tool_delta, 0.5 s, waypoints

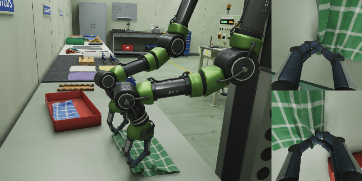R -66 466 951, -8 100 -2, -93 -8 -36, 0, tips 0 -7 144, 12 5 145, -12 3 146. L 11 457 698, -16 99 -5, 95 17 26, 0, tips 0 7 146, 12 -5 146, -12 -5 147. Base. Camera 1316, 1 29 96, 100 -4 0

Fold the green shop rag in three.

R499483477486500503500t500520489i500487494m500485492 L499511479509500499501t500476486i500517491m500517491 B500500500
